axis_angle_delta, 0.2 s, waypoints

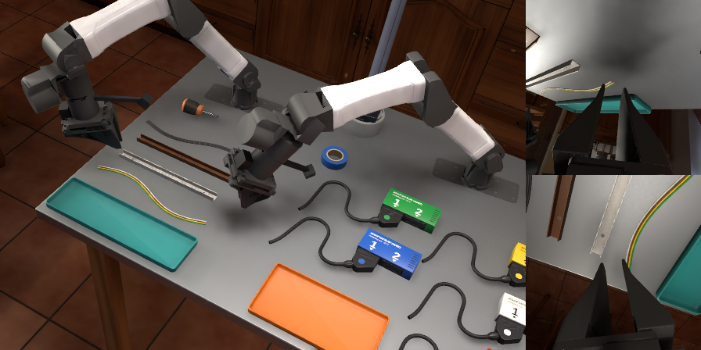R 398 -454 71, -7 14 -99, 88 47 0, 20. L 417 -142 58, 27 -49 -83, 80 59 -9, 20. Camera 1193 133 976, -67 -21 -71, -38 92 9

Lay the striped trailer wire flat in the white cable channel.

right position: 1.6 -0.9 -1.1; rotation: 0.05 0.12 -0.99 7.1; gripper: 2.1
left position: 1.8 -1.5 -1.4; rotation: -0.34 -0.49 -0.80 7.6
